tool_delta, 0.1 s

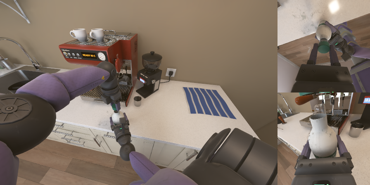R -112 437 286, -37 4 93, 93 0 37, 63. L -108 332 279, 0 100 0, 78 0 -62, 31. Camera 543, 0 67 75, 100 0 0

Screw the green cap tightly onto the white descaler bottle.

R500499500500500500494 L500500500500500500469
